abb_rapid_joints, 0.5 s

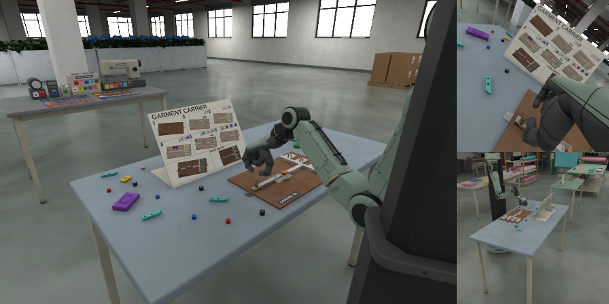R joints -47 6 116 11 -87 -11, 380 406 924, -5 2 -100, 48 88 -1, 13, tips 22 34 129, 23 79 131, 8 53 88, -13 49 79. Torso joints 691. Base. Camera -480 223 1387, 87 30 -40, 32 -95 0
MoveAbsJ [-46.6,6.3,115.7,11.1,-87.0,-10.7], vmax, fine, tool0;
g_MoveTo 13.1;
Set_thumb [22.0,33.7,128.7];
Set_index [23.3,78.8,130.9];
Set_middle [7.6,52.8,88.3];
Set_ring [-13.5,49.0,78.6];
Set_torso [691.5];
Set_base [0.0,0.0,0.0];

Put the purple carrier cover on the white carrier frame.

MoveAbsJ [-48.3,6.7,118.1,7.8,-88.6,-10.5], vmax, fine, tool0;
g_MoveTo 12.8;
Set_thumb [22.3,34.1,128.7];
Set_middle [7.4,52.8,88.8];
Set_ring [-13.5,49.1,79.1];
